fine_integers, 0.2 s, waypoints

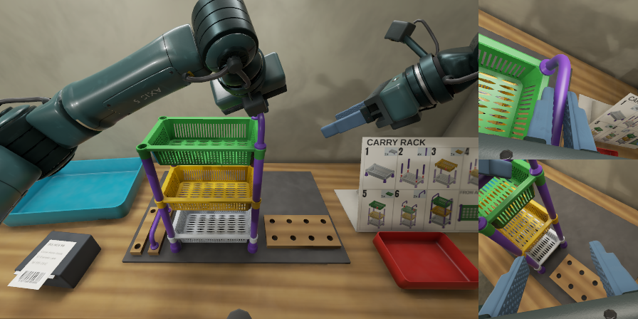R 469 -187 1180, 47 56 -69, 77 -64 0, 66. L 515 -41 1191, 69 -27 -67, 0 -93 38, 12. Base. Head 0 36. Camera 115 0 1352, 81 0 -59, 0 -100 0
46901,-18668,117978,-23666,-11027,-10208,6630,51529,-4135,119108,25781,2063,10238,1173,0,0,0,-1,6309

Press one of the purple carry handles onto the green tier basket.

47016,-18664,117987,-23668,-11022,-10194,6630,51636,-4135,118716,25830,2085,10127,0,-13,-7,0,9,6310
